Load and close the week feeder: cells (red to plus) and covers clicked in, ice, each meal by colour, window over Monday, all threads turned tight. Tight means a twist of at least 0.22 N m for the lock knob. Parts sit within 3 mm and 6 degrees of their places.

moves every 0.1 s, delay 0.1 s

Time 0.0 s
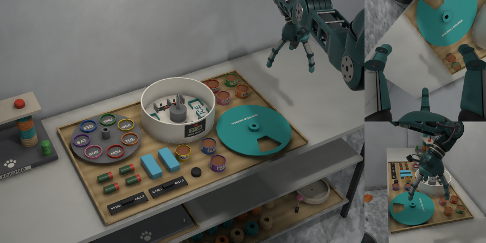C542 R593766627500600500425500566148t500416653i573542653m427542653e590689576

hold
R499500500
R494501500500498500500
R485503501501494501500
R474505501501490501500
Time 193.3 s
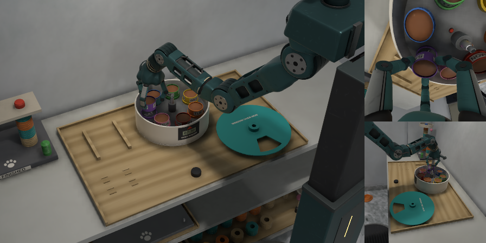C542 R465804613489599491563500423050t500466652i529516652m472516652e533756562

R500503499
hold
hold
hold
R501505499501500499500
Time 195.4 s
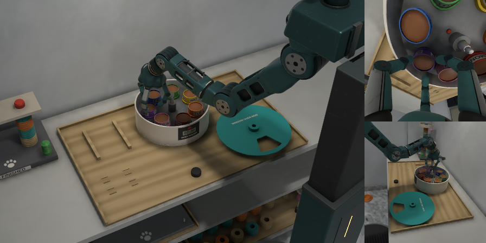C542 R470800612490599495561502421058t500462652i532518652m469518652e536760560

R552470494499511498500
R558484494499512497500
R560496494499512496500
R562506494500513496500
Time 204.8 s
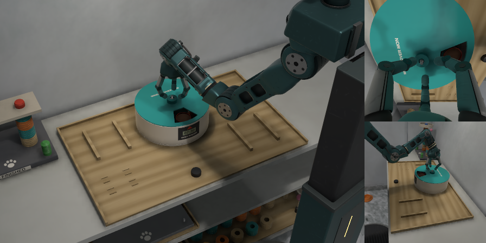C542 R489794614499600502493502400046t500470652i527515652m472516652e536760558

R517496445499499499500t500498500
R519506440
R520511440t500499500i501500500
R520517441
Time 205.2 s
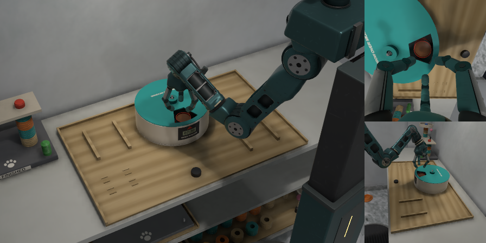C542 R497793587500600502494502400047t500468652i527516652m473516653e546770542

R518524443498499500500
R517532447
R517537451499499499500
R515539454
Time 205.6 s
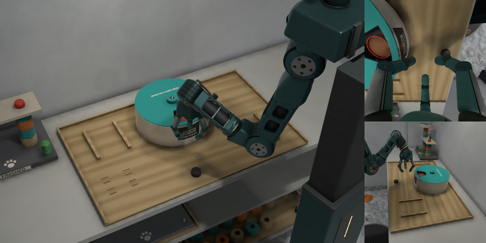C542 R503803567499600501495501400048t500468652i528516652m473516653e557775532

R513537458m499500500
R510527469
R507517481
R503510491
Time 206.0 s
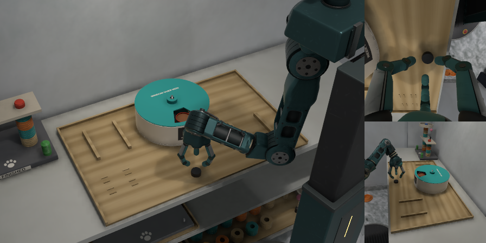C542 R509818550500600501496501400048t500468652i528516652m472516653e571777526

R500505498
R499502500
R500501500
hold
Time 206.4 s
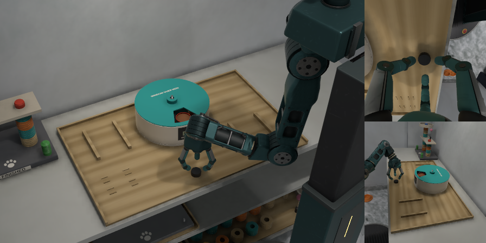C542 R509819549500600500496500400048t500468652i528516652m472516653e572777526

hold
hold
R499509501t500505500i496498500m505497500
R499517502
R500519501t500505500i496498500
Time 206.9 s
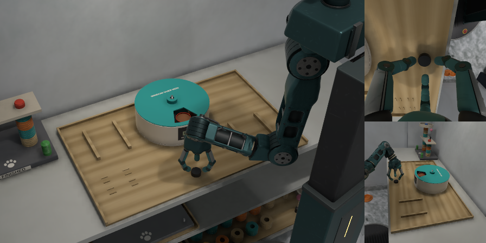C542 R509823550500600500496500400042t500471652i525515652m475514653e572777526

R500517500t500505500i496498500m505497500
R500512500500499500500t500505500i496498500m505497500
R501506500t500505500i496498500
Rt500499500i496498500m500500499
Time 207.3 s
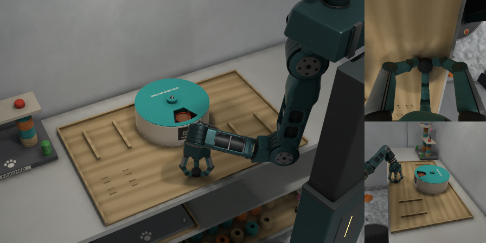C542 R508828550500600500497500400033t500476653i522513652m479512653e573777526

Rt500503499i497498499m505497498
Rt500509496i490494495m513493494
Rt500515494i484491491m519489491
Rt500516493i482490490m520488490
Ri483490491
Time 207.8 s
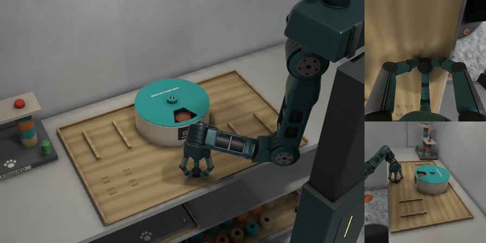C542 R509828550500600500497500400030t500477652i520511652m480512652e573777526

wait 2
R501499500
R501493500e500492500
R500485500t500513495i486492493m516490492e500483500
R500477500t500511496i489494495m513491494e499478500
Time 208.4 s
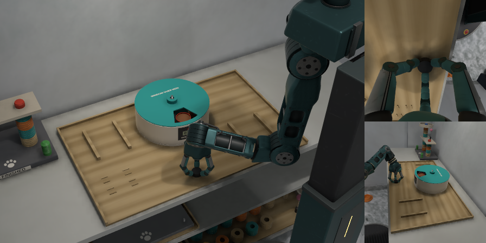C542 R509827550500600500497500400030t500477652i520511652m480512652e573776526

R500473500m513491494e499479500
R500475500m513491494e499479500
R500478500m513491494e500479500
R500480500e500479500
